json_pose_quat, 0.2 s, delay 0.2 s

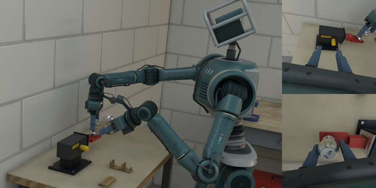R 590 -27 124, 0 1 -100, 11 99 1, 53. L 514 242 200, 71 -41 -57, -50 -87 1, 40. Base. Camera 399 1773 733, 0 -97 -24, -100 -2 9
{"right": {"position": [0.590, -0.027, 0.124], "rotation": [0.003, -0.053, -0.999, -0.005], "gripper": 0.053}, "left": {"position": [0.514, 0.242, 0.200], "rotation": [0.122, 0.856, -0.226, 0.449], "gripper": 0.040}, "base": [0.000, 0.000, 0.000]}

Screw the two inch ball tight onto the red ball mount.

{"right": {"position": [0.589, -0.026, 0.124], "rotation": [0.003, -0.448, -0.894, -0.005], "gripper": 0.045}, "left": {"position": [0.514, 0.242, 0.199]}}
